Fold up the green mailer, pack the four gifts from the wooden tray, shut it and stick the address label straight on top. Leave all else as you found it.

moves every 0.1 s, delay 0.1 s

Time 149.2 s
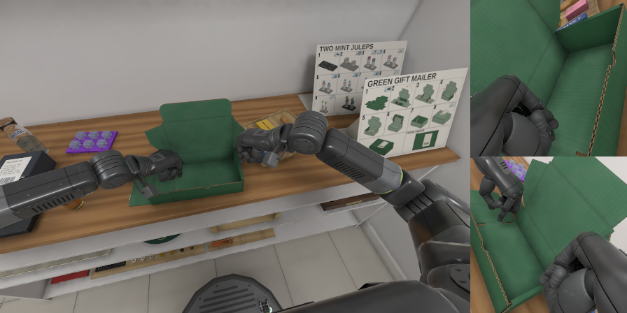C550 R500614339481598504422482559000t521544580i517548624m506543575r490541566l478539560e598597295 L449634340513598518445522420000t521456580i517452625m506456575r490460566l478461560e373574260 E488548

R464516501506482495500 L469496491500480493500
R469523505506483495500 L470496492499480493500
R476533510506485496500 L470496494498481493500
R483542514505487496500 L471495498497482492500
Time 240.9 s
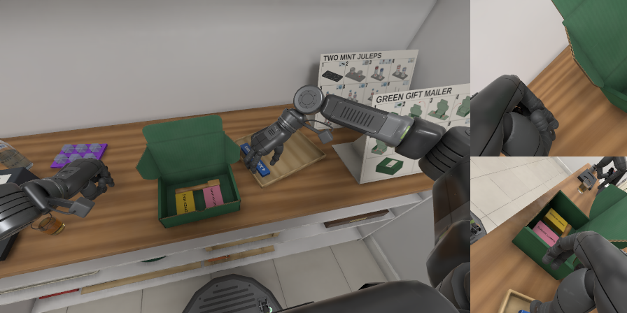C550 R520619341496600498408496461048t515516624i524579625m506579625r490540565l478539559e602569306 L415612317501597526495526404000t521456580i518452624m506456574r490460566l478461560e362566221 E488548

R494512548496495500500i500500501m500500501e453504527
R494512547496495500500e447501526
R495509538497496499500i500499500
R498506521
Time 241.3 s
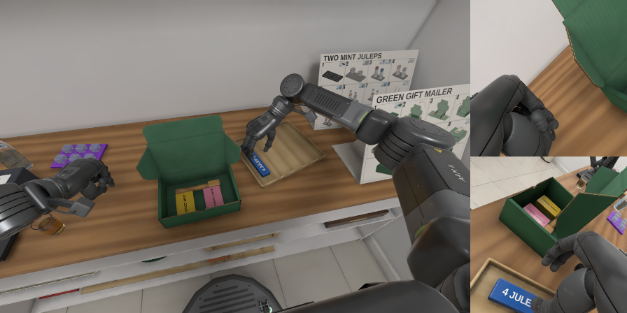C550 R518624359496599490411492455044t515518624i524577626m506576626r490540566l479539559e584572316 L415612317501597526495526404000t521456580i518452624m506456574r490460566l478461560e362567221 E488548

R500501507
hold
hold
R501514500500499500500
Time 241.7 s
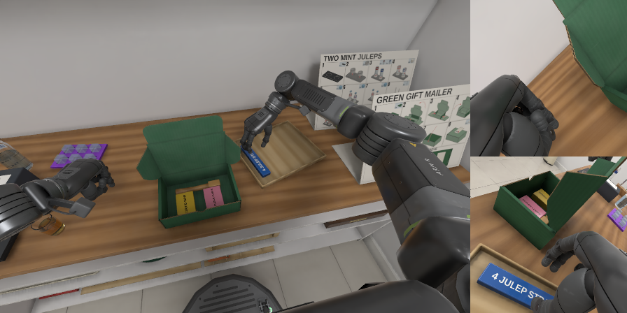C550 R517626365498599489412493454043t515517624i524576626m506576626r490540566l479539559e577572319 L415612317501597526495526404000t521456580i518452624m506456574r490460566l478461560e362567220 E488548

R500528500
R500533499500499500500
R501526500
R501522500
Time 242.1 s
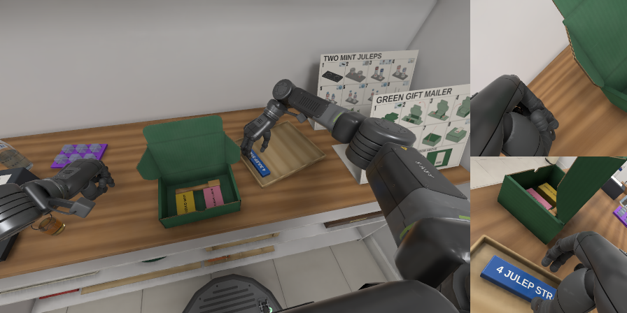C550 R517634365498599488412493453043t515517624i524576626m506576626r490540566l479539559e574576319 L415612317501597526495526404000t521456580i518452624m506456574r490460566l478461560e362567220 E488548

R501519499
R501512499
hold
Rm500502500
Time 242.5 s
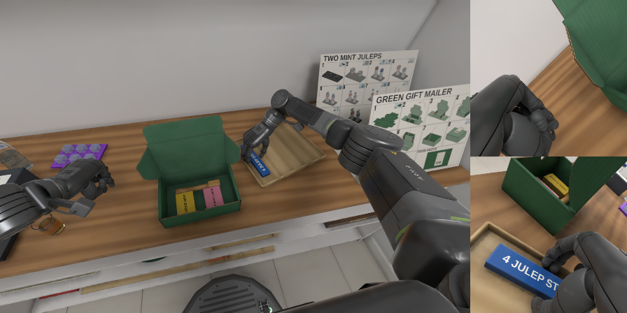C550 R517641365498599489412493452042t515517624i524576626m506574625r490540566l479539559e571579319 L415612317501597526495526404000t521456580i518452624m506456574r490460566l478461560e362567221 E488548

Rt500503500i500497500m500498500
Rt500508500i500491500m500492500
Rt500512500i500488500m500489501
Rt500512500i500494500m500493500
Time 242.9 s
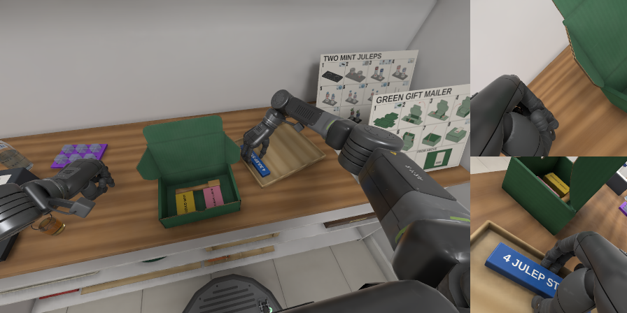C550 R517642365498599489412493452033t515521625i524570626m506570625r490540566l479539559e571579319 L415612317501597526495526404000t521456580i518452624m506456574r490460566l478461560e362567221 E488548

Rt500502499i500499499m500499499
Rt501517495i499492497m499493496r500500498l500500499
Rt503531489i498484495m499486494r500500497l500500497
Rt505541483i497480493m499481492r500500497
Rt504539484r500500497l501500498
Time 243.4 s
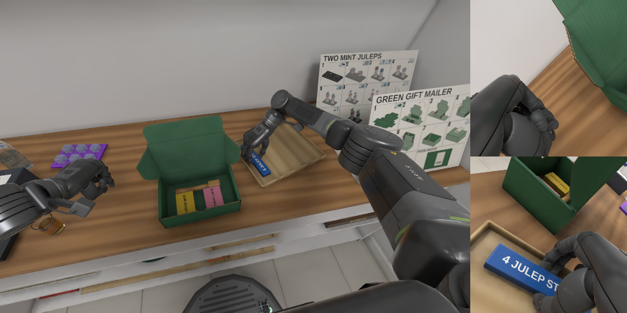C550 R517642365498599489412493452028t515524624i524567625m506567625r490540564l479540558e571579319 L415612317501597526495526404000t521456580i518452624m506456574r490460566l478461560e362567221 E488548

Rt505539484i497479493m499481492r500500497l501501498
Ri498479493r500500497l501501498
Rr500500497l500500498
Rr500501497l500500498
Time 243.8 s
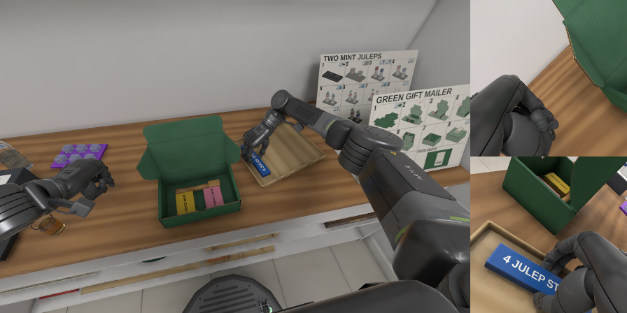C550 R517642365498599489412493452027t515524624i523567625m505567625r490540560l479540554e571579319 L415612317501597526495526404000t521456580i518452624m506456574r490460566l478461560e362567221 E488548

hold
R500489499t504539483r500501498l500501498
R500471499e511485502
R501456499
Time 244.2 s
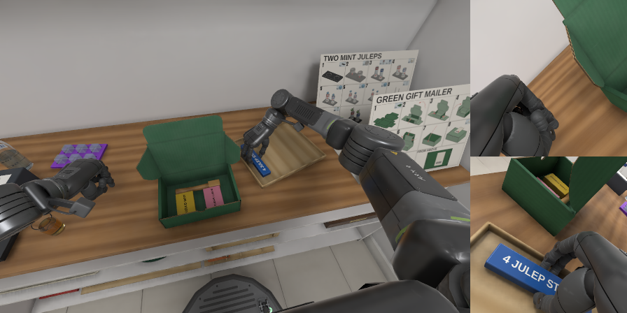C550 R517640365498599489412493452027t515524624i524567625m505567625r490541557l479541552e571579319 L415612317501597526495526404000t521456580i518452624m506456574r490460566l478461560e362567220 E488548

R502454497500503500500r499501499l500501499
R502462493500507501500
R502473490500511501500
R503484487500515502500r500502499
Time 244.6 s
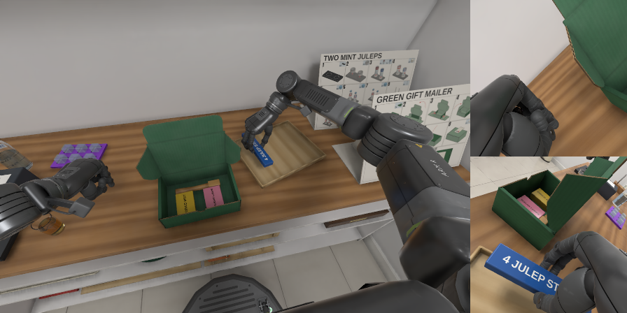C550 R518624363497599489410493458027t515525624i524567625m505567625r490542556l478542551e579572319 L415612317501597526495526404000t521456580i518452624m506456574r490460566l478461560e362566220 E488548

R503491484501519502500
R504494482501521502500
R503495481501521502500e537496478
R503496481501521502500e534494478
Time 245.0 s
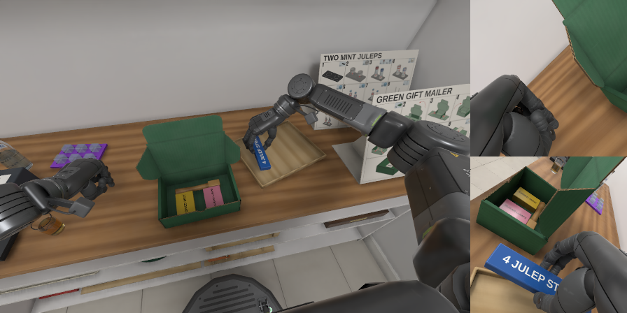C550 R518620357493599492402491481027t515525624i524567625m505567625r490543556l478542551e593571312 L415612317501597526495526404000t521456580i518452624m506456574r490460566l478461560e362566220 E488548

R503496481500521503500e532493478
R503496481500521503500
R503496482500521502500
R503496482501521502500
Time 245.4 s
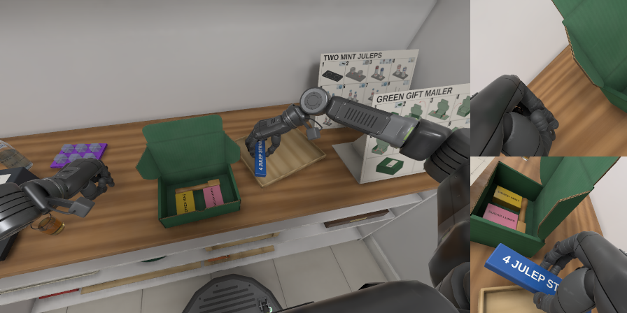C550 R519619350488599496402488513027t515525624i524567625m505567625r490543556l478542551e608568302 L415612317501597526495526404000t521456580i518452624m506456574r490460566l478461560e362566221 E488548

R503497482501521502500
R503497481501521502500
R503496481500521502500
R502496482500521502500
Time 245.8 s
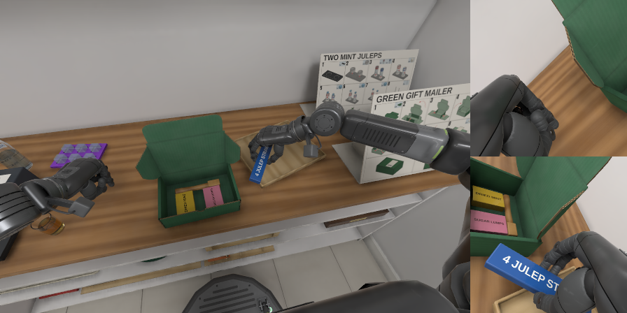C550 R520618344485599501408486537027t515525624i524567625m505567625r490543556l478542551e614566296 L415612317501597526495526404000t521456580i518452624m506456574r490460566l478461560e362566221 E488548

R502496482500521502500
R502496482501521501500
R502496482501521501500
R501497482500521502500
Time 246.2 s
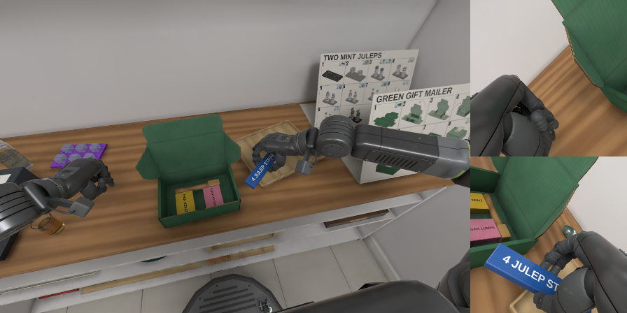C550 R521616337484599506422484561027t515525624i524567625m505567625r490543556l478542551e619564289 L415612317501597526495526404000t521456580i518452624m506456574r490460566l478461560e362566221 E488548

R498497483500521502500
R493496485501520502500
R484496486501518501500
R473496489501516501500
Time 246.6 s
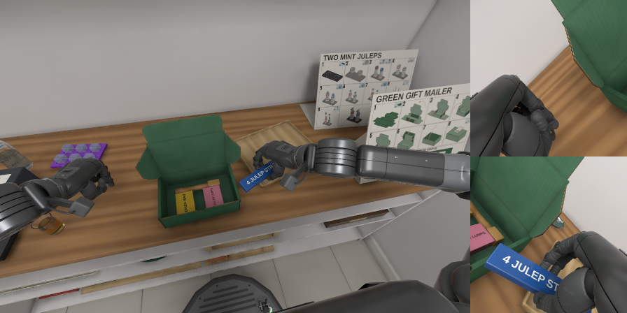C550 R519615331484598511442481579027t515525624i524567625m505567625r490543556l478542551e619567288 L415612317501596526495526404000t521456580i518452624m506456574r490460566l478461560e362566221 E488548

R463497491500514501500e458527539
R453497492500512501500e444529545
R445497493500511501500e430529547
R441497494501510500500e420528543
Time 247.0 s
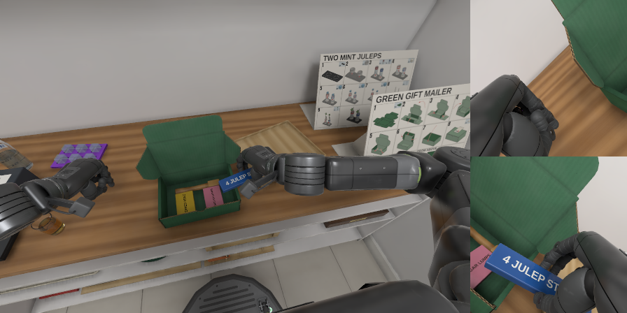C550 R504615327484598514458480588027t515525624i524567625m505567625r490543556l478542551e605577301 L415612317501597526495526404000t521456580i518452624m506456574r490460566l478461560e362567221 E488548

R439496494501510500500e416523535
R439496494501509500500e416518525
R439496494500509501500e417513516
R453498494500507501500e436508508
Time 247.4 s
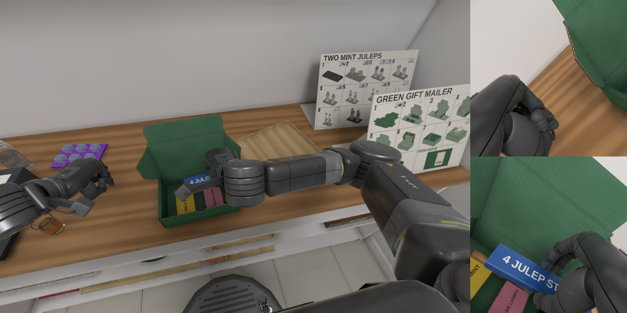C550 R478613325486598517471480594027t515525624i524567625m505567625r490543556l478542551e566588316 L415612317501597526495526404000t521456580i518452624m506456574r490460566l478461560e362567221 E488548

R475498496
R494499499
hold
hold
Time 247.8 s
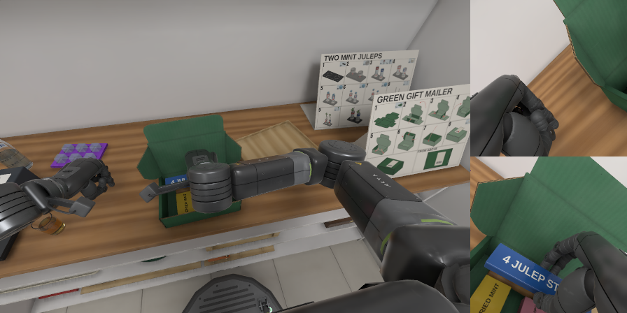C550 R471613324486597518475479594027t515525624i524567625m505567625r490543556l478542551e558589317 L415612317501597526495526404000t521456580i518452624m506456574r490460566l478461560e362567221 E488548

hold
hold
R500512499
R501525499500501500500
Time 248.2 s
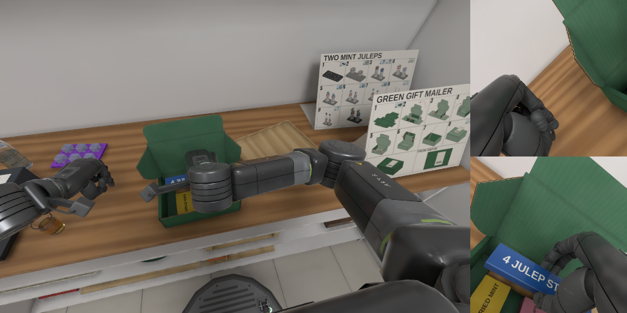C550 R471613324486597518475479594027t515525624i524567625m505567625r490543556l478542551e558589317 L415612317501597526495526404000t521456580i518452624m506456574r490460566l478461560e362567221 E488548

R502535500
R502534500e506512492
R502532500
R501529499
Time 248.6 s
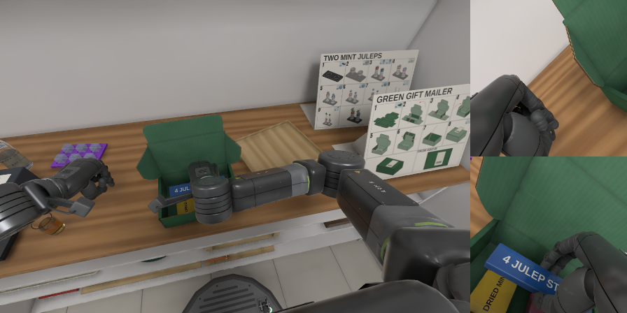C550 R471628324486597518475479595027t515525624i524567625m505567625r490543556l478542551e560595314 L415612317501596526495526404000t521456580i518452624m506456574r490460566l478461560e362567221 E488548

R501524499
R501518500t502530490i498483495m500485494
R501510500t500511498i499494499m500495499
Rt500499500i500501500m500501500
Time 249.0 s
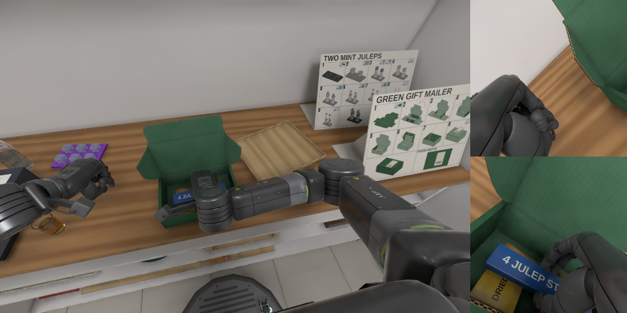C550 R471635324486597518475479595028t514524624i524567625m505567625r490543556l478542551e561598312 L415612317501597526495526404000t521456580i518452624m506456574r490460566l478461560e362567221 E488548

Ri500502500m500501500
Rt501499500i500502500m500502500
Rt500499500i500502500m500502500
Rt500495500i500505500m500505500r500499501l500499501
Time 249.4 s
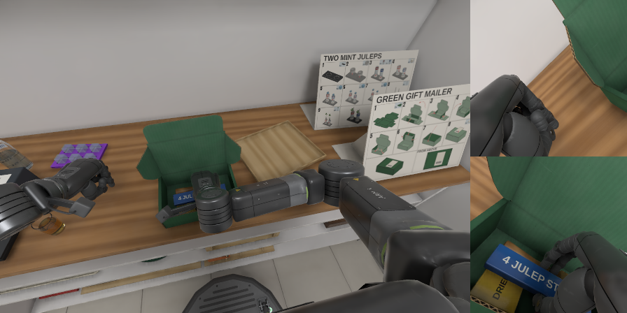C550 R471636324486597518475479595033t515522625i524570626m505570626r490543556l478542551e561598311 L415612317501597526495526404000t521456580i518452624m506456574r490460566l478461560e362567221 E488548

Rt500494500i500506500m500507500r500499502l500500503
Rt500496500i500504500m501504500r500498506l500499503
Rt501500500r500499504l501498506
Rr500497504l501499503
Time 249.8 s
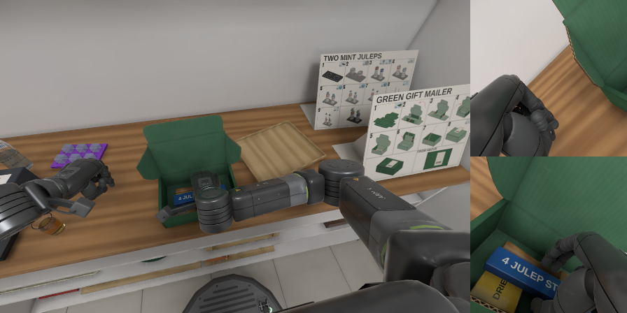C550 R471636324486597518475479595044t515517625i524576626m506576626r490541561l478540555e561598311 L415612317501597526495526404000t521456580i518452624m506456574r490460566l478461560e362567221 E488548

Rr500498504l500500503
Rl500500502
hold
Rr500501501
Rr500501501
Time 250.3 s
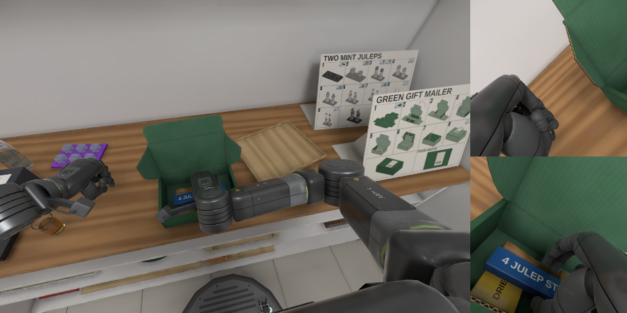C550 R471636324486597518475479595043t515518625i524576626m506576626r490539565l478540558e561598311 L415612317501597526495526404000t521456580i518452624m506456574r490460566l478461560e362567221 E488548

R501489500r500501501l501499501
R501472500e496488509
R502458500500499500500e496481512
R504455499500498500500e498479512
R510460499501495499500
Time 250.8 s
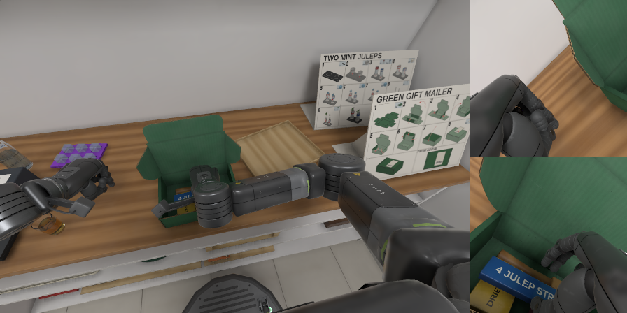C550 R471627324486597518475479595043t515518625i524576626m506576626r490540566l479539559e560594314 L415612317501597526495526404000t521456580i518452624m506456574r490460566l478461560e362567221 E488548

R518467499501492499500
R527475500501488499500
R534482500501484499500
R539487499501482498500
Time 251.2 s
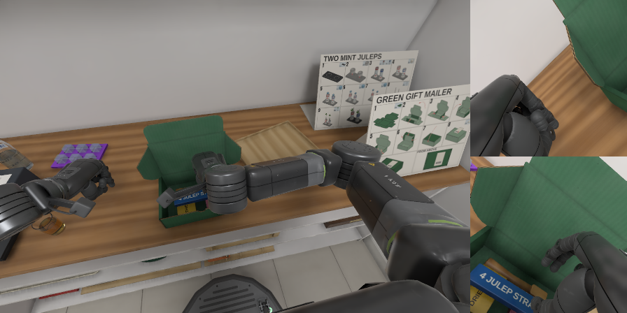C550 R477614324485597518465478591043t515518625i524576626m506576626r490540566l479539559e568588316 L415612317501597526495526404000t521456580i518452624m506456574r490460566l478461560e362567221 E488548

R541489498501480498500e565475484
R541489498501480498500e566471478
R541489499501480499500
R541489500501480498500
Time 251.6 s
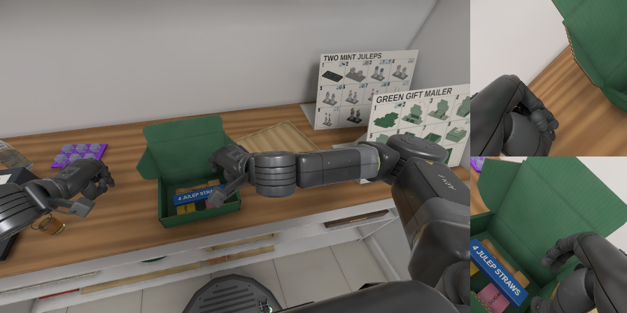C550 R492609323484597515443478579043t515518625i524576626m506576626r490540566l479539559e591578311 L415612317501597526495526404000t521456580i518452624m506456574r490460566l478461560e362567221 E488548

R541490500501481498500
R541490499501480498500
R542490498500480499500
R533491498500484500500
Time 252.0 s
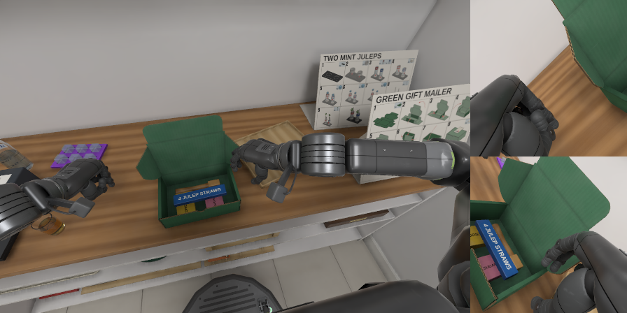C550 R507606323483598513423479561043t515518625i524576626m506576626r490540566l479539559e613567296 L415612317501596526495526404000t521456580i518452624m506456574r490460566l478461560e362567221 E488548

R517494499500492500500
hold
R500500501
hold
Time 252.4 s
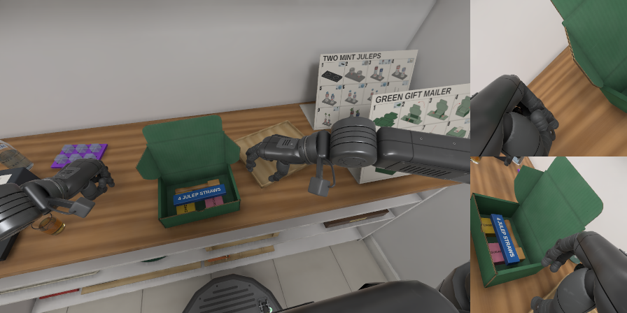C550 R516603322482598511415479549043t515518625i524576626m506576626r490540566l479539559e621561286 L415612317501596526495526404000t521456580i518452624m506456574r490460566l478461560e361567221 E488548

B499500500
B492500502
B479501504
B464501507
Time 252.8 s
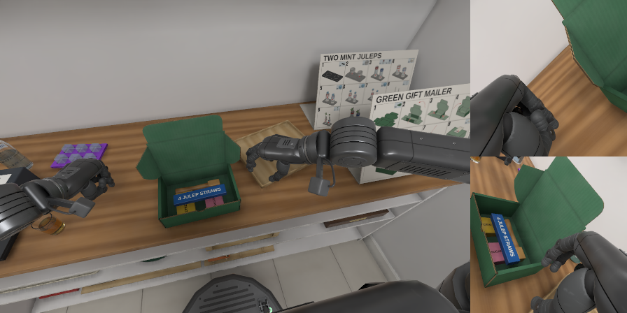C550 R516603322482598510415479549043t515518625i524576626m506576626r490540566l479539559e622561285 L415612317501597526495526404000t521456580i518452624m506456574r490460566l478461560e362566220 E488548

B453501509
B449501511
B450501510
B457501509
